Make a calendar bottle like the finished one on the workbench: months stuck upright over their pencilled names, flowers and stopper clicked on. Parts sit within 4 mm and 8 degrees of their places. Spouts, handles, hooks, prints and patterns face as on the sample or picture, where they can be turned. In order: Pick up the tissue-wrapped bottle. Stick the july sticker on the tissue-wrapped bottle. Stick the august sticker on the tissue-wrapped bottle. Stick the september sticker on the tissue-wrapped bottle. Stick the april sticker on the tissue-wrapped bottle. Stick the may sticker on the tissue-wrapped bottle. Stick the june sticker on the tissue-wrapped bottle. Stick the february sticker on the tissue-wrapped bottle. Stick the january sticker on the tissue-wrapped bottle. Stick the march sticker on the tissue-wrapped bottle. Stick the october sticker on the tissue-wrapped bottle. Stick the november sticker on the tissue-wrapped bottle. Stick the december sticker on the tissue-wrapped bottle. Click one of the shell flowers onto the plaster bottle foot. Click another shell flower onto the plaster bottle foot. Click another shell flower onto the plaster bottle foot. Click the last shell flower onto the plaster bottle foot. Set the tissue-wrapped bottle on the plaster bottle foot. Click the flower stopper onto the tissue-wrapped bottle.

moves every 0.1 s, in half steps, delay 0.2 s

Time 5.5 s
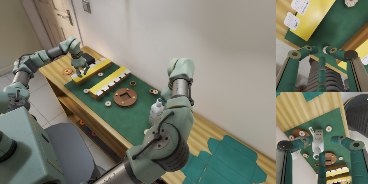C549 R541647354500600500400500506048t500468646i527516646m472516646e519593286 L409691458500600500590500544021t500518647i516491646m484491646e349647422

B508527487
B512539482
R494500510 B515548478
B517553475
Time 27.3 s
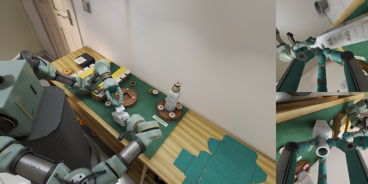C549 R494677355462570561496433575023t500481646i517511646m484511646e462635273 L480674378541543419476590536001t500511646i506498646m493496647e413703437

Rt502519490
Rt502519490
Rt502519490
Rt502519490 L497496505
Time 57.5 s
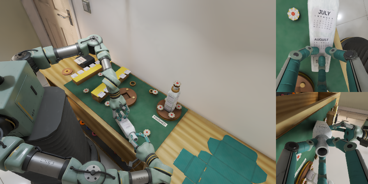C549 R502695340452535580512412546023t500481645i516510646m483511646e463655285 L483699376520593470450484415020t500518646i516491646m485491647e441629455

Rt502520490i477486485 L480474530487502494500t500498499i497502499m504503498
Rt502520490m524489486 L482464531484498492500t500496499i495503498m505503498
Rt502520490 L482468534483476501500t500498500i498501500m499500500
Rt502520490 L483478537481452514500t500498499i497502499m502501499
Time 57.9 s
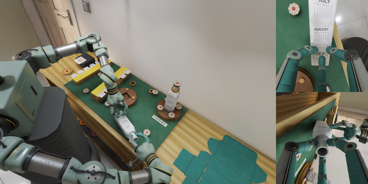C549 R502695341451535580512412546023t500481645i517510646m484511646e463655285 L480696381522591465449480416016t500518646i514492646m487493646e435630464

Rt502520490 L479488549481432525500t500500501i501499501m498498501
Rt502520490 L476492561478424529500t500497501i498501501m502501501
Rt502520489i476486484 L472494575477420530500t500496501i497502501m502501501
Rt502520489 L468496584476418532500t500495500i496503500m504502500
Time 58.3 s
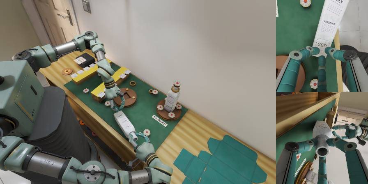C549 R502695341451535580512412546023t500481646i517510646m484511646e463655285 L477693389525589462484466408015t500516647i513492647m487492646e429632473

Rt502520490i476486485 L465496592476418532500t500497498i496502498m503502498
Rt502520490i477486485 L463498598476418532500t500496498i495503498m505503498
Rt502519490 L463498603476418532500t500498499i498501499m501501499
R491494503t502519490i476485484 L460498606474418531500t500498500i497502499m502501499
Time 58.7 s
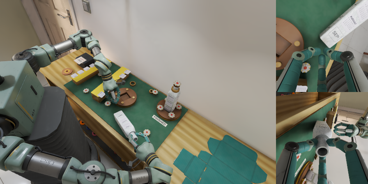C549 R502695341451535580512412546023t500481645i517510646m483511646e463655285 L471693405527589462537454419004t500511645i508495646m492495645e416636485

R487484508493498496500t502519490 L460498610474418531500i498501499
R484472513488498492500t502520490 L458498614474418531500
R482460519482500491500t502520490i476486484 L457498618474418531500e395498545
R480456523481500489500t502520489 L457498618473418533500t500499499e394496540
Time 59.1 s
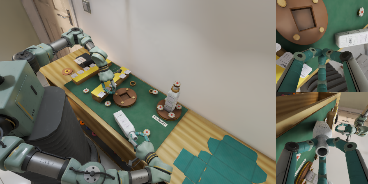C549 R502693342452538579510413549023t500481645i517510646m483511646e462653282 L465693424529588463579456457001t500509646i507496645m492496645e397639496

R481454525479500488500t502520489 L458498621472418532500e397490532
R481458525479500488500t502520490 L458500621472418532500
R481460528481500489500t502519490 L456500623473420530500t500499500m502501500
R481460528481500489500t502519490 L455500621473420530500
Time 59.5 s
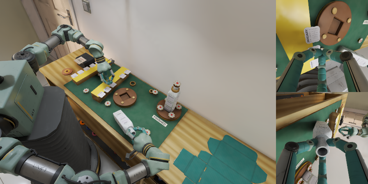C549 R499687346455551573505419559023t500481645i517510646m483511646e461646274 L457693446531588463595470509001t500509645i507496645m492496645e378637502

R480462530481500489500t502519490 L455500621473420530500
R480464530481500489500t502520490 L458500621473420530500t500502501i502499501m498499501
R479468527481498489500t502519490 L458500621470420530500t500501501
R481472525482498491500t502519490 L456502620470420530500t500501501m499499501
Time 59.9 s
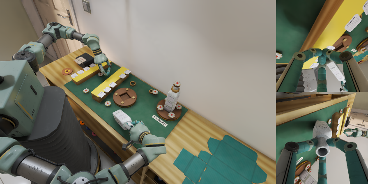C549 R496680351459563567500427568023t500481645i517510646m483511646e461639273 L450694468533587464582493557001t500509646i507496645m492496646e361636504

R486480517t502519490m524488486 L457502618470420530500
R492490509495500497500t502519490 L457502618470420530500
Rt502519490 L459502615470420530500i500500501
Rt502519490 L460502610468420529500
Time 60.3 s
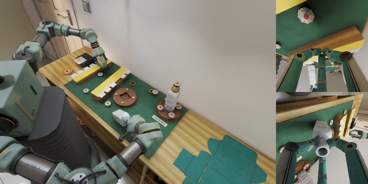C549 R494677355462569561496433574023t500481645i517510646m483511646e462635274 L442695490535586464543520588004t500510647i509495646m491495647e352634504

Rt502519490 L461504609468420529500
R497498498t502519490 L460506606468420529500
Rt502519490 L464508601468422529500
Rt502519490 L465510595468422529500
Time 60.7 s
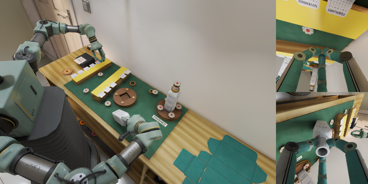C549 R494677355462570561496433574023t500481645i517510646m483511646e462635273 L436696510537586464491542590004t500510647i509495647m491495647e349634504

Rt502519490 L468512587466422530500
Rt502519490 L470516581466420530500
Rt502519490 L474522572466420530500
Rt502519490 L477530559468424529500
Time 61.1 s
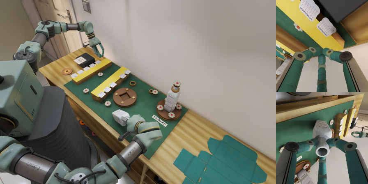C549 R494677354462570561496433574023t500481645i517510646m483511646e462635273 L430698526539585464444553564004t500510647i509495647m491495647e353635504

Rt502519490 L485542540474438524500
Rt502519490 L491550521481454518500
Rt502519490 L497538508489474509500
Rt502519490 L497518501495488504500
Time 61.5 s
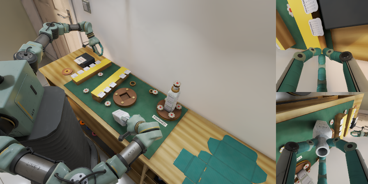C549 R494677354462570561496433574023t500481645i517510646m483511646e462635273 L427706535540585465417549526004t500510647i509495647m491495647e358638504

Rt502519490
Rt502519490
Rt502519490
Rt502519490
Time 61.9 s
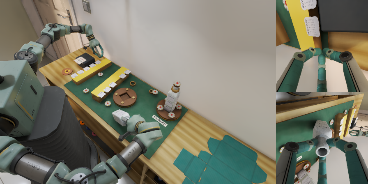C549 R494677354462570561496433574023t500481645i517510646m483511646e462635273 L427708536540585465415548520004t500510647i509495647m491495647e359639504

Rt502519490
Rt502519490 L501496496
Rt502519490 L500494493
Rt502519490
Rt502519490
Rt502519490
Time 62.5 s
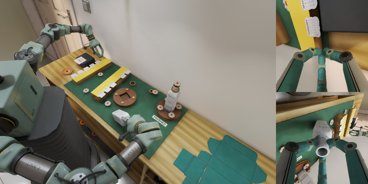C549 R494677354462570561496433574023t500481645i517510646m483511646e462635273 L428708535540585465415548520004t500510647i509495647m491495647e359639504

Rt502519490
Rt502519490
Rt502519490 L499502497
Rt502519490 L503514495500504500500
Rt502519490 L507526493e529510500
Rt502519490 L512532489
Rt502519490 L514528486
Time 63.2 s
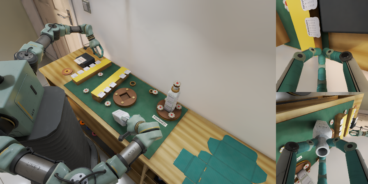C549 R494677354462570561496433574023t500481645i517510646m483511646e462635273 L428710535540585465415548521004t500510647i509495647m491495647e361640504

Rt502519490 L513522484
Rt502519490 L514514483
Rt502519490 L515506481
Rt502519490 L519500479i501499500
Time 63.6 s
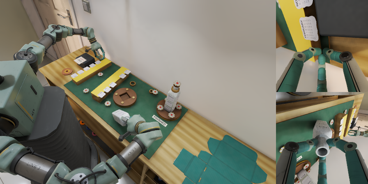C549 R494677354462570561496433574023t500481645i517510646m483511646e462635273 L430715533539585464415548522004t500510647i509495647m491495647e363641504

Rt502519490 L521500476
Rt502519490i475486484 L525500473i504495502
Rt502519490 L529500471i505493503
Rt502519490 L530500470i506492504
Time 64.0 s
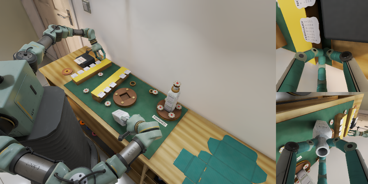C549 R494677355462570561496433574023t500481645i517510646m483511646e462635274 L432716531540585465415548521002t500511647i505499644m491495647e363641504

Rt502519490 L526500472i507492504
Rt502519490i476486484 L523500472i508491505
Rt502519490 L516498480i509491505
Rt502519490 L514498483
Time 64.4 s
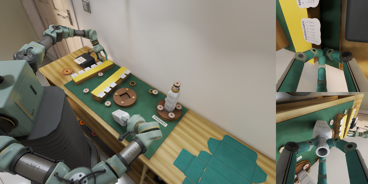C549 R494677354462570561496433574023t500481645i516511646m483511646e462635273 L437716527539585464415548522002t500511647i505498644m491495647e364641504

Rt502519490 Li510491506
Rt502519490 Li510491505
Rt502519490
Rt502519490i475486484 Li509493503
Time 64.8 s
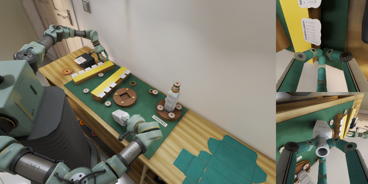C549 R494677355462570561496433574023t500481645i516511646m483511646e462635273 L438716526539585464415548522004t500511647i507495647m491495647e364641504

Rt502519490
Rt502519490 Li506496502
Rt502519490 Li505497502
Rt502519490i476486484 Li504499502
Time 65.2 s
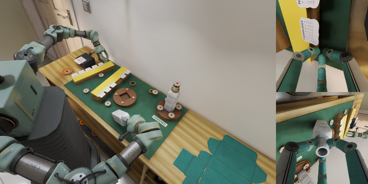C549 R494677354462570561496433574023t500481645i516511646m483511646e462635273 L439716525539585464415548522007t500510647i511491648m491495647e364641504

Rt502519490 Li502500501
Rt502519490 Li501501500
Rt502519490 Li499502499
Rt502519490 L498496499i497503498
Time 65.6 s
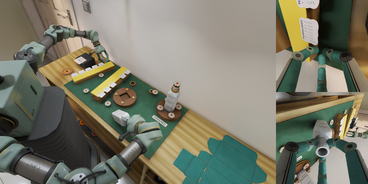C549 R494677354462570561496433574023t500481645i516511646m483511646e462635273 L439716525539585464415548522009t500510647i514491649m491495647e364641504

Rt502519490 L496492507i496503498
Rt502519490 L493484514i496503498
Rt502519490 L488468521
Rt502519490 L486452522
Rt502519490 L481436518
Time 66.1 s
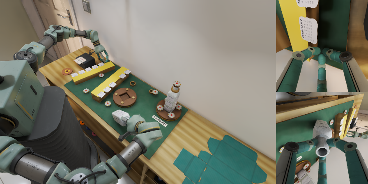C549 R494677354462570561496433574023t500481645i516511646m483511646e462635273 L438715527539585464415548522005t500510647i510494647m491495647e365641504

Rt502519490 L477430509503504499500t500504500i503498500m496498500
Rt502519490 L477436494512522493500t500512500i510494500m489494500
Rt502519490 L478450483523544487500t500520500i517490500m482490500
Rt502519490 L473466468534566482500t500524500i522487500m478488500
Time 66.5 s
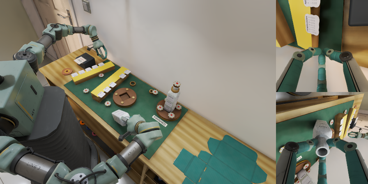C549 R494677355462570561496433574023t500481645i516511646m483511646e462635273 L435705530539585465416548523009t500513647i511494646m489494647e360637504

Rt502519490 L466478458539576481500t500523500i521487500m479488500
Rt502519490 L461486447539582481500
Rt502519490 L455490441539582481500
Rt502519490 L451492436537584481500
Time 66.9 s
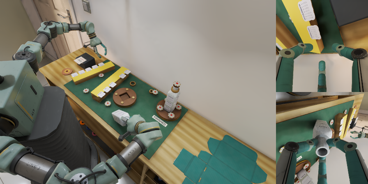C549 R494677354462570561496433574023t500481645i516511646m483511646e462635273 L430699525535588468438547563064t500541647i534480647m466480647e351634504

Rt502519490 L448492434536584483500i501500500
Rt502519490 L445494432533586483500
Rt502519490 L445496432532586485500
Rt502519490 L444496429531588487500
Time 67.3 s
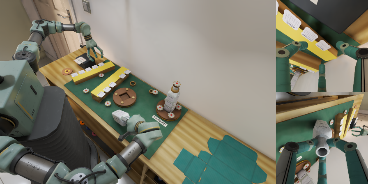C549 R494677354462570561496433574023t500481645i516511646m483511646e462635273 L422698514529591472484533593073t500545647i539478647m461478647e339631502

Rt502519490 L446496430531588487500e456490487
Rt502519490 L446496430528588487500e457490485
Rt502519490 L448498434528588487500e461492486
Rt502519490 L450500435526590491500e467488488
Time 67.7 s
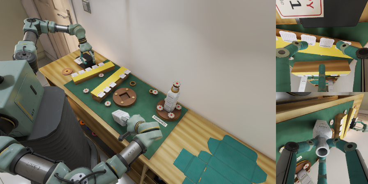C549 R494677354462570561496433574023t500481645i516511646m483511646e462635273 L412698502523594476538514591073t500545647i539478647m461478647e330629499

Rt502519490 L452502439526590491500e476486489
Rt502519490 L456504444523590491500e484488492
Rt502519490 L463508451520588492500e492488494
Rt502519490 L472514462516578494500e503492499
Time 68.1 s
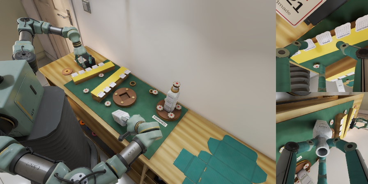C549 R494677354462570561496433574023t500481645i516511646m483511646e462635274 L403699491517597481581497558073t500545647i539478647m461478647e323626497

Rt502519490 L482522473514562497500e509496504
Rt502519490m524488487 L491516484508538498500
Rt502519490
Rt502519490i475485483
